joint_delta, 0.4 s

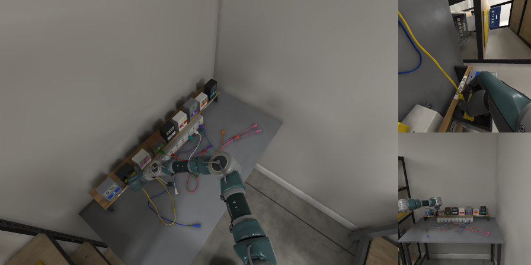R joints 67 73 -98 70 -21 19 46, 599 -491 124, 58 -34 -74, 48 88 -2, 1, tips 16 34 124, 16 56 125, 7 45 63, -11 43 56, -22 42 51. Torso joints 813. Base. Camera 225 -186 1119, 7 -55 -83, -99 -14 0

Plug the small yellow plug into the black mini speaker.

R506488499468490530494499t502531485i506468483m500500501r500500500l500500500 B500500500
